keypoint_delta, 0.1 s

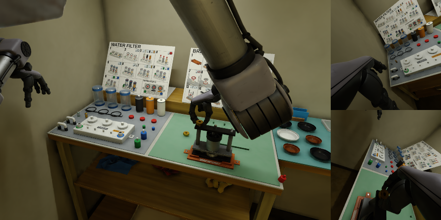R 133 411 687, 1 100 -1, -76 1 65, 22, tips 15 27 124, 22 65 126, 5 64 126, -12 43 56, -28 40 51. L -480 333 724, 0 100 0, -3 0 -100, 96, tips 15 12 123, 26 -105 124, 5 -106 125, -16 -106 122, -40 -102 103. Base. Camera 569, 0 47 88, 100 -1 0

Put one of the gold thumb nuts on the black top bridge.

R500501498476501506520499501t500502500i500497499m500496498r500499500l500499501 L500500500500501499500501499 B500500500
